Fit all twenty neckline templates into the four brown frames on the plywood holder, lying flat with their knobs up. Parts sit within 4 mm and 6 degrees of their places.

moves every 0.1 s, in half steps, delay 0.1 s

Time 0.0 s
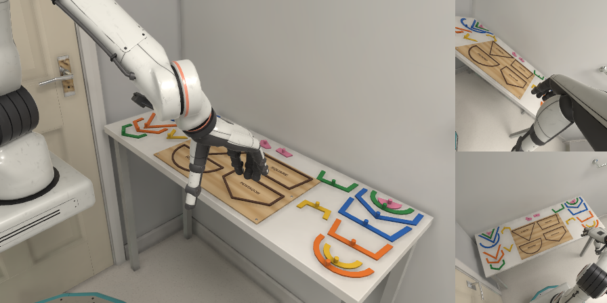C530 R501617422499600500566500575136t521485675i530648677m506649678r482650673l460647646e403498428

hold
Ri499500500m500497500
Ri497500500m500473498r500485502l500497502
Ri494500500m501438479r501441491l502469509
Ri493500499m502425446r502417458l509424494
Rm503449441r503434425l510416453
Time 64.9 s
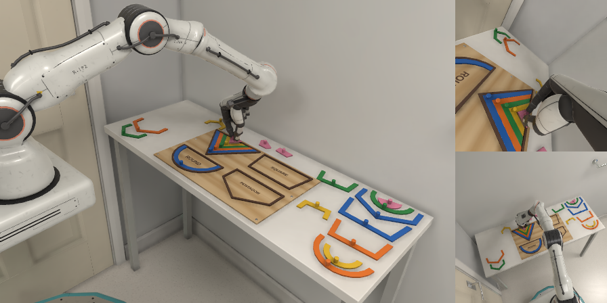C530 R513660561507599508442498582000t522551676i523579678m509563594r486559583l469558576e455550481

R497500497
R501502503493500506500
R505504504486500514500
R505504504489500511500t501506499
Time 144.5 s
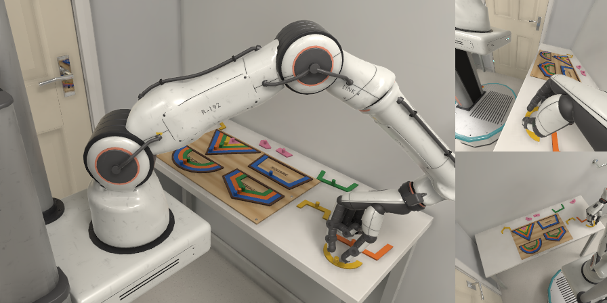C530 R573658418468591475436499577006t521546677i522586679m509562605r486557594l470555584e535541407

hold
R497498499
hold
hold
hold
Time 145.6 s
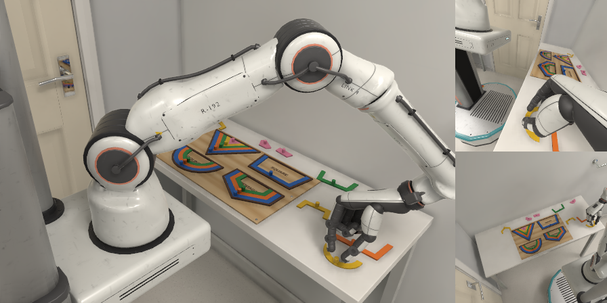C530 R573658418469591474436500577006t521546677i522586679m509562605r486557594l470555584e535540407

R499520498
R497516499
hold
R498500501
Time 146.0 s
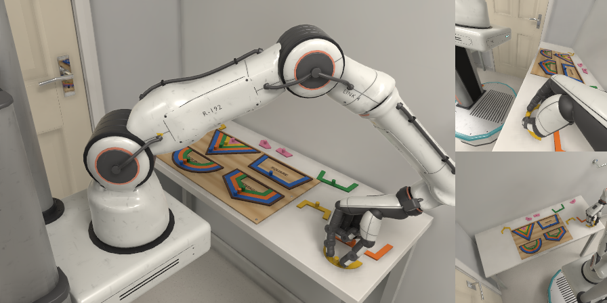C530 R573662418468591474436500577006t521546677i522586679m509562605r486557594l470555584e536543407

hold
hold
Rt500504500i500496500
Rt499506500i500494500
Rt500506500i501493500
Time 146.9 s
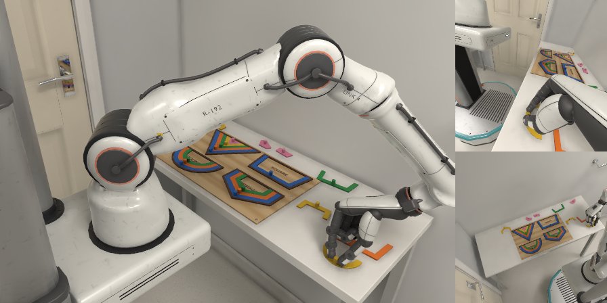C530 R573663418469591474436500577000t521552677i523581679m509562605r486557594l470555584e536543407

Rt501511497i502488496
R497496499m500500495r500500496l501501496
R497482499m500500495r500500496l501501497
R495464503i501490497r500501496l501501497
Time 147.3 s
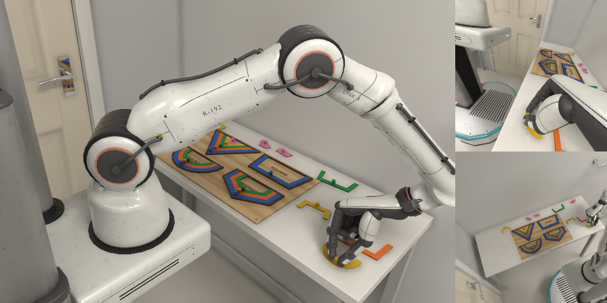C530 R573662418469591474436500577000t521552677i523579678m509562599r486557589l470556579e536543407

R478452522t501508498i501493498m500500496r500501496l500501497
R459454544502502499500t501505498i500496498m500500496r500501496l500501497
R444468564m500501497r500501497
R433484573502502499500t501506498i501494498r499502499
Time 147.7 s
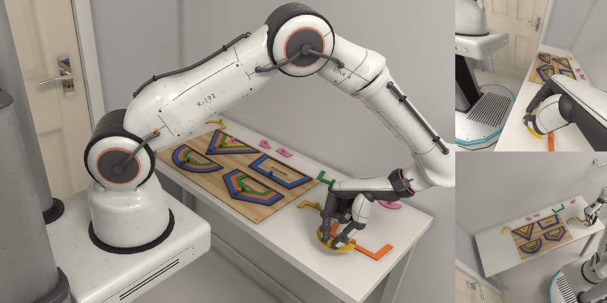C530 R568653425469592475437500578000t521552677i523580678m509562594r486558584l470558575e531535409

R426494580502504499500t501507498
R427496582t501508498i501492498m500500499r500501499
R430498580503504501500t501509498i501491498m500501498r500501498l500501499
R429498581504504499500t501510497i501490497m500501497r500501497l500501498
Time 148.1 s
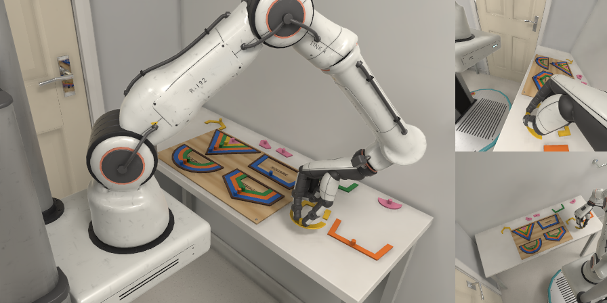C530 R552652442470592475438501579000t521552676i523579679m509563593r486559583l470558575e523525416

R428498579t502511497i502489496r499501497
R429498581504504499500m500500498
R429498581504504499500r500501499l500500499
R429498578503504498500t501511497i501490497
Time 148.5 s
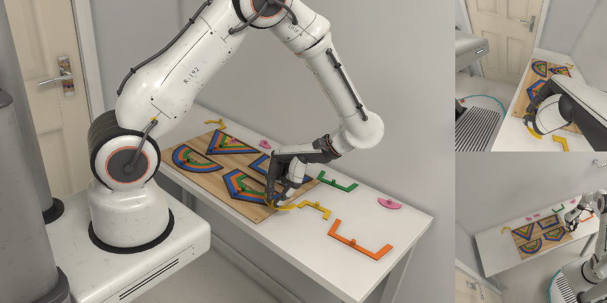C530 R537652460470593477440500580000t522552677i523579678m509564590r485560580l469559573e515520424

R429498578503504498500
R429498581506504498500
R430498580
R429498578504504499500
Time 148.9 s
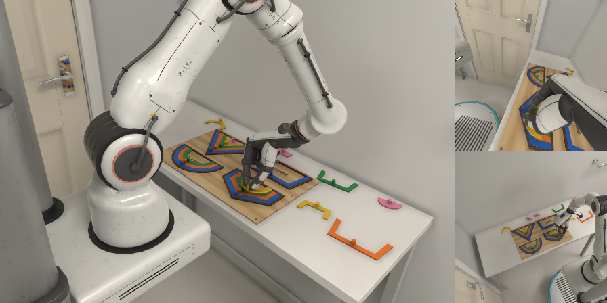C530 R521652478471593478441501581000t521552677i523579679m509564589r486561580l468559572e507516431

R429498581504504499500
R430498580506504498500
R429498581
R430498580504504499500
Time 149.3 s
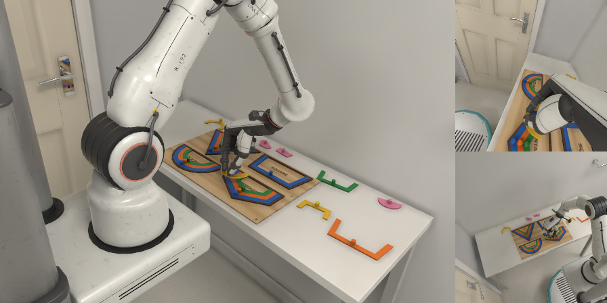C530 R506652495472594480443500582000t521552677i523579679m509564589r486561580l468559572e499514438

R430498582504504499500
R430498580506504498500
R429500578
R433504576504504499500
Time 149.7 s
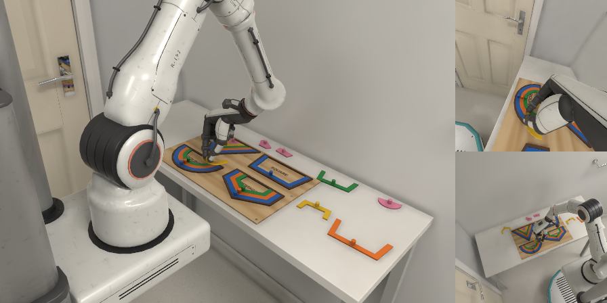C530 R490652513473594481444500583000t521552677i523579679m509564589r486561580l468559572e492514445

R443512566504504499500
R455520551504504499500
R476526525
R494528509
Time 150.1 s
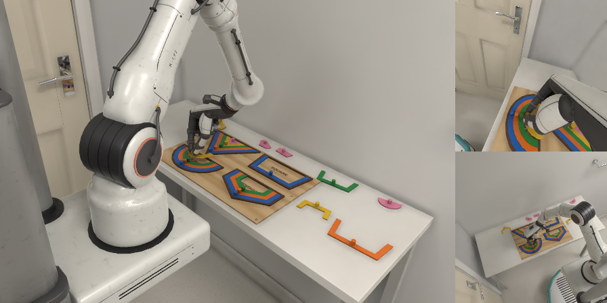C530 R479656526473595482446500584000t521552677i523579679m509564589r486561580l468559572e486517453

R502518499
Rt501507498i501492497
Rt502505499i501495499m500500501r500500501l501500501
Rm500499503r500499502l501499502
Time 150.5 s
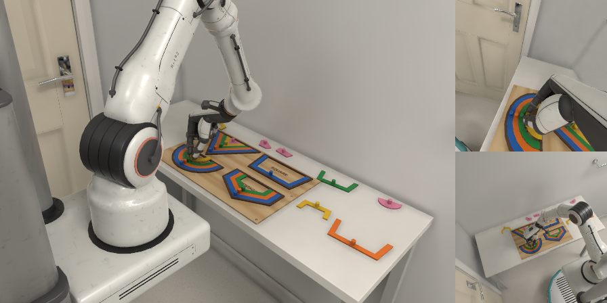C530 R478659527473595484446499584000t521552677i523579679m509564589r486561580l468559572e487519455

Ri501495498m500499504r500499503l501499503
Rr500499503l501499503
hold
hold
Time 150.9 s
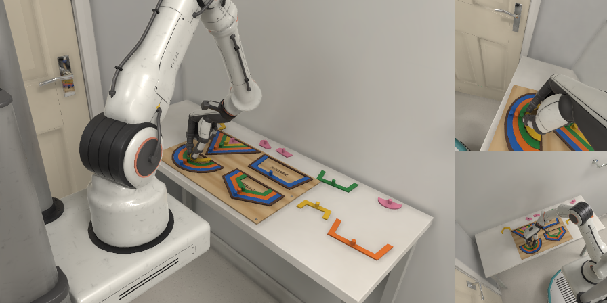C530 R478659527473595484446499584000t522552677i523580678m509563593r486560584l469558576e487519455

R501498497t500505498m500500501
R502498496
hold
hold
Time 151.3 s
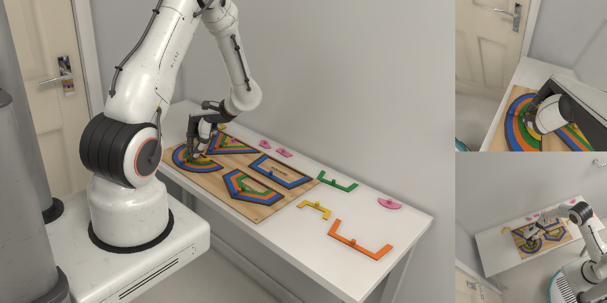C530 R479659527473595484446499584000t522552677i523580678m509563594r486559584l469558576e487519455

hold
R498500497502496499500
R497502495502492496500
R498504497502494496500
R499506498
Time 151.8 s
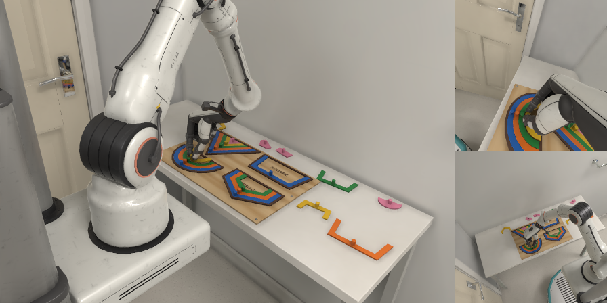C530 R478660526475595484443499582000t522552676i523580678m509563594r486559584l469558576e487519455

R499504496499500503500
R499500496498500504500
R502500499493500507500
R503502501489500512500
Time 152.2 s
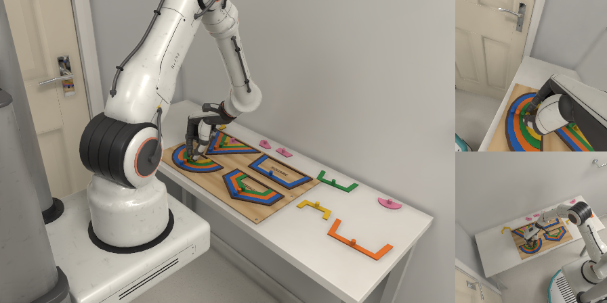C530 R478661526473595483443499582000t522552676i523580678m509563594r486559584l469558576e488520456

R504502502491500511500
R503500501494500506500
R502498499497500502500
hold
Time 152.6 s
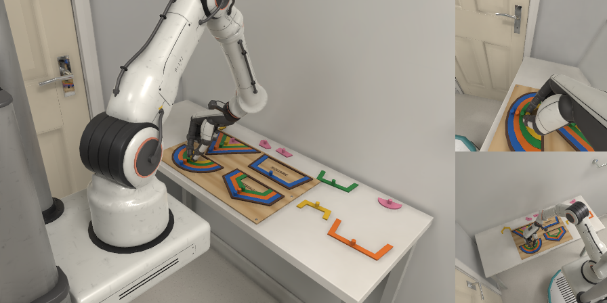C530 R479661527467591476443501582000t522552676i523580678m509563594r486559584l469558576e490524459

hold
Rt500504499i500496499
Rt500501500i500499500
Rt500499500i500501500
Rt500499500i500501500
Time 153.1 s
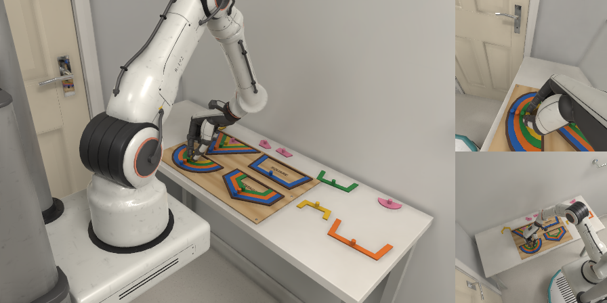C530 R479661527467591476443501582000t522551677i523580679m509563594r486559584l469558576e491525460

Rt500498500i500502500
Rt501498500i500503500
Rt500496500i499504500
Rt500498500i499504500m500500503r500499503l500499502
Rm500499507r500498506l501497504
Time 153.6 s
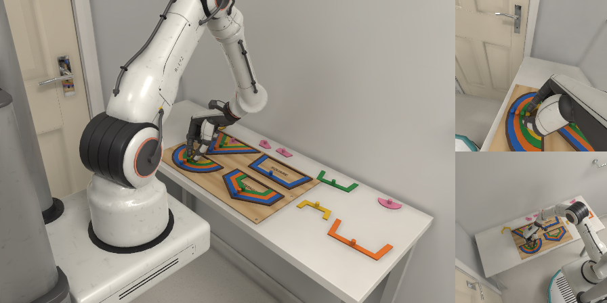C530 R479661527467591476443501582004t522548677i523583678m509563595r486559584l469558576e491524460

Rm500499507r500498507l501498504
R499494498m500499505r500498504l501498504
R499480498m500500503r500500503l500500503
R502466506503498498500m500500503r500500503
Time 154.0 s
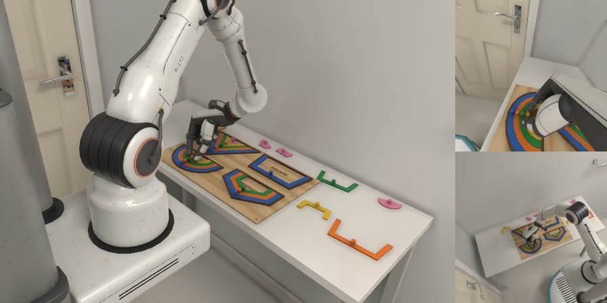C530 R479661527467591476443501582006t522547677i522586678m509562602r486557591l470555581e490524459

R509464535506494491500l500501502
R516470568512490485500t499500500
R521484587514488481500
R524492594516488480500
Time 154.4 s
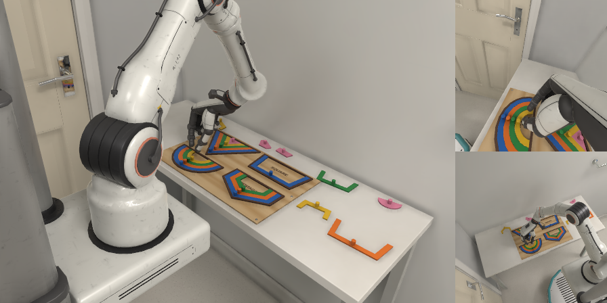C530 R481655535474594480439501580006t522547677i522586678m509562605r486557594l469555584e488523459

R525494599520486480500l501500501
R526496598522486478500
R526496598520486480500
R526496598521486481500
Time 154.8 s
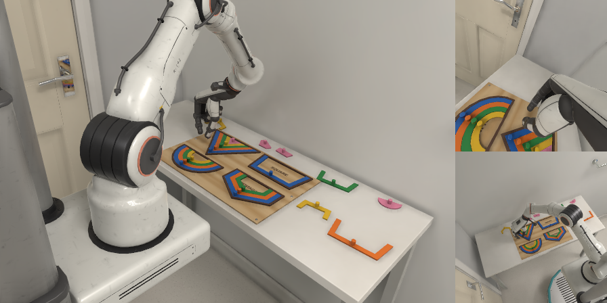C530 R487654557490599489432501573006t521547677i522586678m509562605r486557594l470555585e487530466

R527498599524488482500
R528498597524488482500
R525498596524486482500
R527500595524486482500
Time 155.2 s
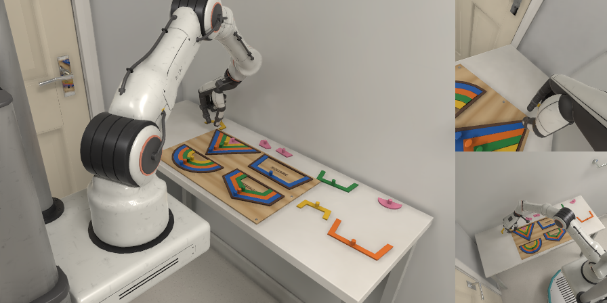C530 R494654580504600503424501566006t521547677i522586678m509562605r486557594l470555585e487541474

R524508580522490486500
R520512566520492487500
R513518544515494490500
R507518524511494495500
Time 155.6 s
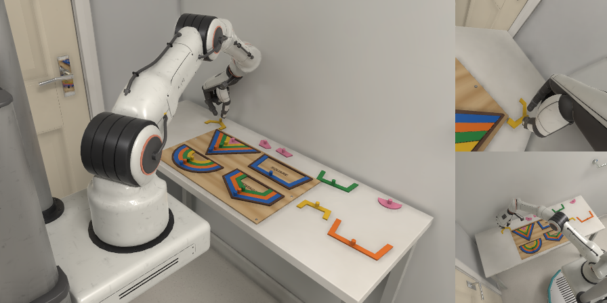C530 R499656599514598517419501559006t521547677i522586678m509562605r486557594l470555585e487554481

R506512508
R503504501504500499500
hold
R499498496502500499500
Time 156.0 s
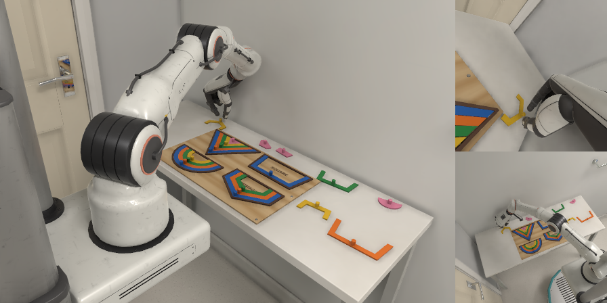C530 R500659603515596522418500557006t521547677i522586678m509562605r486557594l470555585e488559482

R501496497
hold
R499498498
R500508500
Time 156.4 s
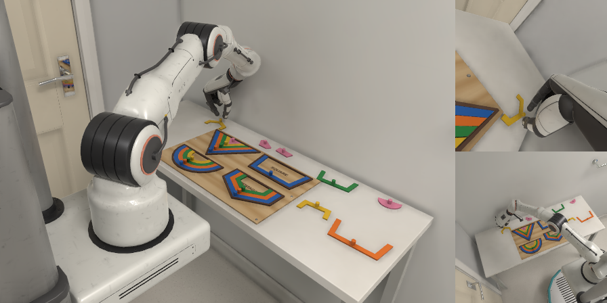C530 R500659603516596523418500557006t521547677i522586678m509562605r486557594l470555585e488558482

R500516500
R499518498
R499514498
R499508498
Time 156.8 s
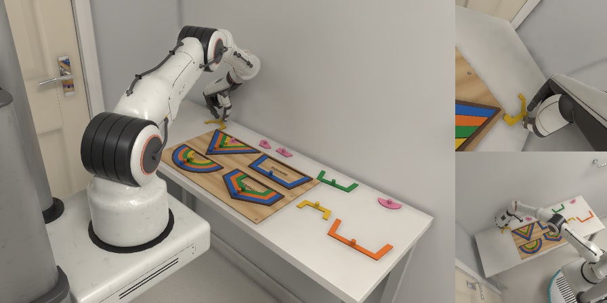C530 R500662603516596523418500557006t521547677i522586678m509562605r486557594l470555585e488560483

hold
R501496497
hold
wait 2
Rt500506500i500494500
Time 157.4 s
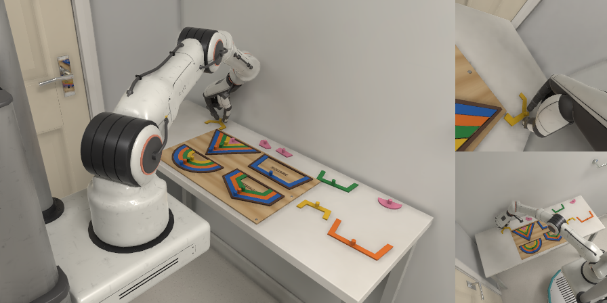C530 R500663603516596523418500557006t521547677i522586678m509562605r486557594l470555585e488561483

hold
Rt500506500i501493500
Rt500502500i501495500
Rt501504498i501495498r500500499l500500499
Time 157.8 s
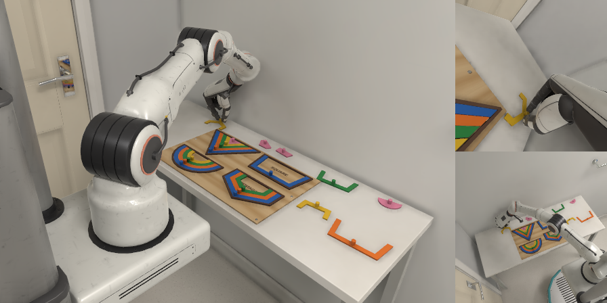C530 R500663603516596523418500557000t521552677i522581679m509562605r486557594l470555585e488561483

Rt501508497i501492496m500500496r500500496l500501497
Rt501511496i501490496m500499495l501500496
Rm500500495r500500496l501501496
R501488497m500500495r500500496l501501496
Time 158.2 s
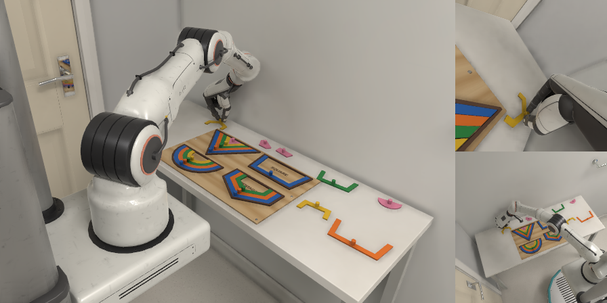C530 R500663603516596523418500557000t521553676i523580678m509561601r486557590l470556581e488561483

R501470497m500500496r500500496
R499446491500508500500m500500496r499501496l500501497
R501428480500520500500m500500496r499501496l500501497
R503418472500530500500m500500496r500501496l500501497
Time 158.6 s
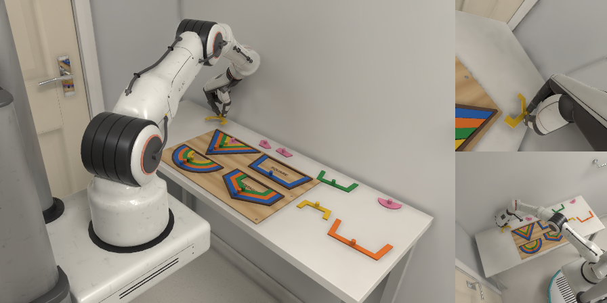C530 R500656602516596522420500560000t521553676i523580678m509562596r486557585l470558577e487556482

R505420461498534501500m500500496r500501496l500501497
R506428455498536501500
R510436453498538501500m500501497r499502498l500501498
R508438451498538501500
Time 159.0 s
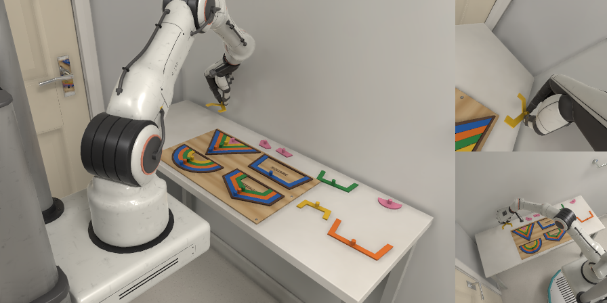C530 R502639594521596517439499579000t521553676i523579678m510562591r486558581l469559573e483535472

R507442452498538501500
R508446454498536501500t502509498m500501499r500502499
R508448454498536501500
R508452454500536500500
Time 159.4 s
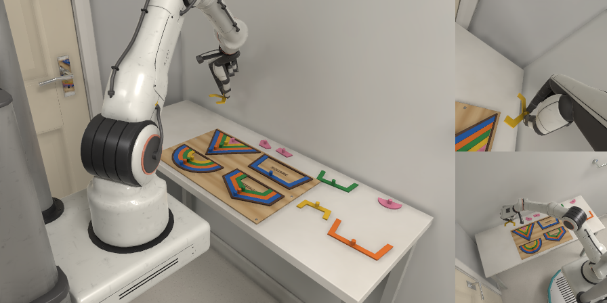C530 R504627584523597511464498593000t521552676i523579678m510564589r486560580l469559572e478520460

R506458455499536498500
R509460456497534499500
R510462457497534499500
R510466457498536501500
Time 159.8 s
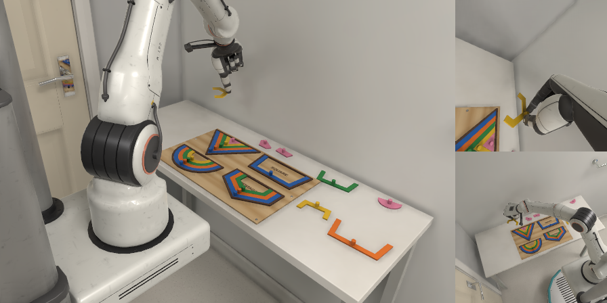C530 R506618574524597504490498600000t521552676i523579678m510564589r486561580l469559572e473511450

R508468458498536501500
R511468455497536499500
R511472455497536499500
R511476455499538498500
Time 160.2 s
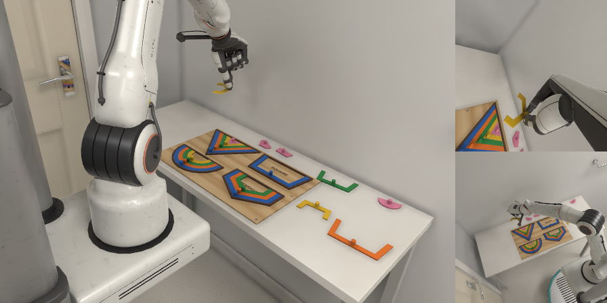C530 R508612564523597498517498598000t521552676i523579678m510564589r486561580l469559572e469505442

R512478453499538498500
R512482453497538499500
R512486453497538499500
R512490453499538498500
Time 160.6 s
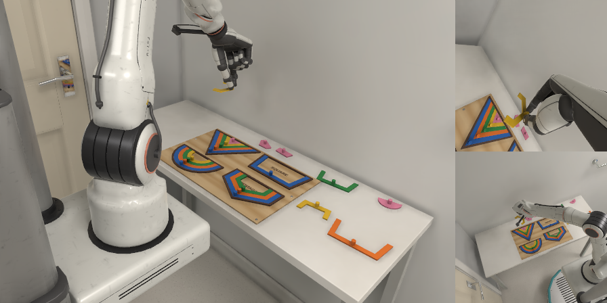C530 R510608554521598492545498589000t521552676i523579678m510564589r486561580l469559572e466502435

R511494452499538498500
R513496451498538501500
R512500453498538501500
R514506452497540499500
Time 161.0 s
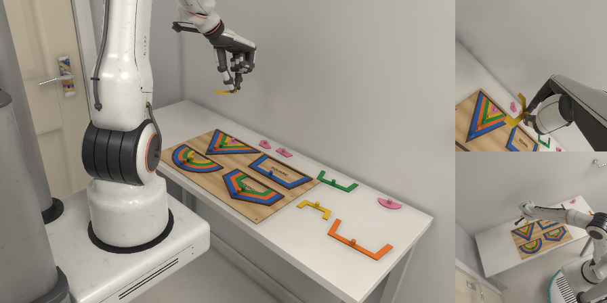C530 R512607544517598487568498573000t521552676i523579678m510564589r486561580l469559572e464501431

R512510453497538499500
R511514452499538498500
R513518451499538498500
R513522451498540501500
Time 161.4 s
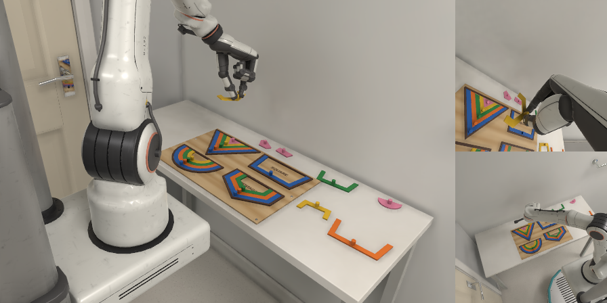C530 R514610533512598484586498551000t521552676i523579678m510564589r486561580l469559572e463500431

R514524452498540501500
R514528452499538498500
R514532452499538498500
R513536451497538499500
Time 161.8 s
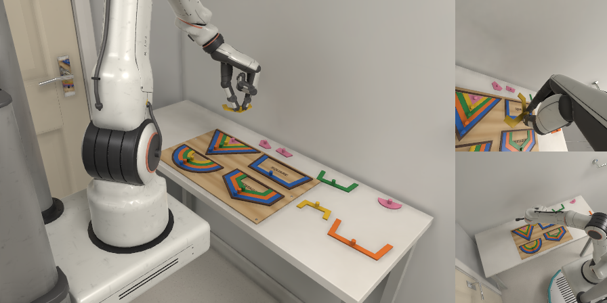C530 R516615523507598482597498524000t521552676i523579678m510564589r486561580l469559572e464501433

R513538451500538500500
R513542451500540500500
R511542452500538500500
R511546452499538498500
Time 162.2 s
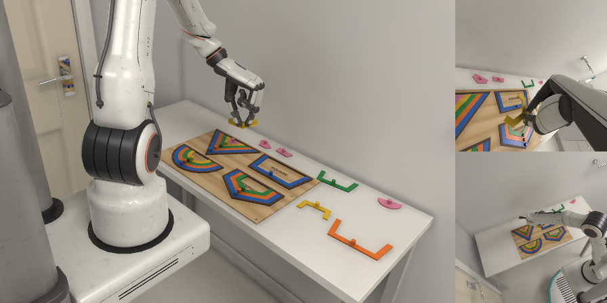C530 R519624513501598481600498495000t521552676i523579678m510564589r486561580l469559572e465503437

R512548449499538498500
R513548451500536500500
R513550451500538500500
R511548455500534500500
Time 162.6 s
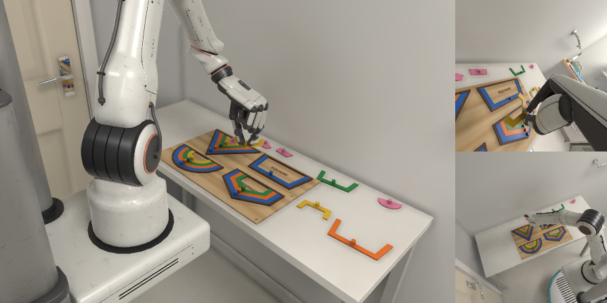C530 R521635502496598482594497467000t521552676i523579678m510564589r486561580l469559572e469506442

R506530472500520500500
hold
hold
hold
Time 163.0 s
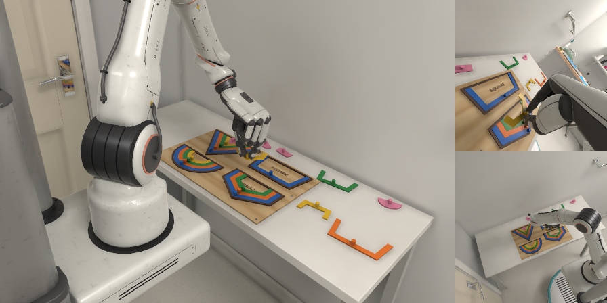C530 R522641498494598483589497455000t521552676i523579678m510564589r486561580l469559572e471508446

R505526478500516500500
R508552458500532500500
R511564455500534500500
R510558465502530499500
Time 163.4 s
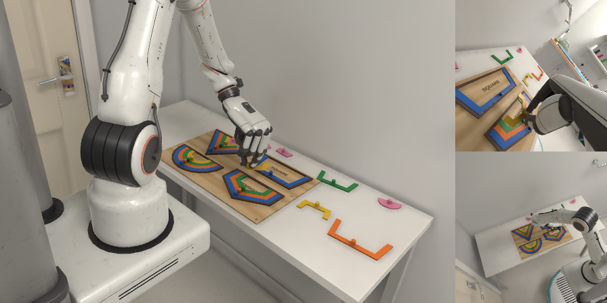C530 R523648492492598483581497442000t521552676i523579678m510564589r486561580l469559572e474510449

R505548478502518499500
R502534492500506500500
R499518498
hold
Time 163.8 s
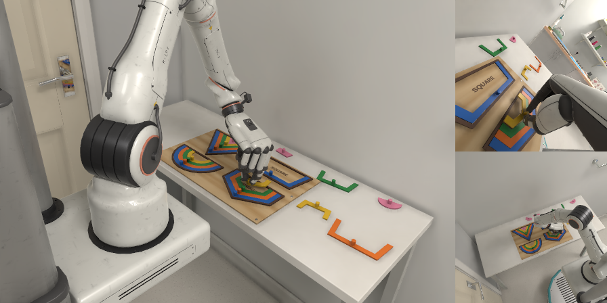C530 R524658489490598485574497433000t521552676i523579678m510564589r486561580l469559572e478515454

R499498498
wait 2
R501498497
R499500496500502500500
R496504491500506500500
R494508487500510500500
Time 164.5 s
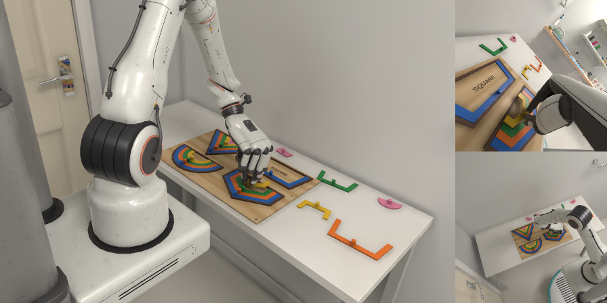C530 R523658489490598485574497432000t521552676i523579678m510564589r486561580l469559572e478516455

R495508489501508502500
R498506494
R499502496498500501500
R498500497495500503500
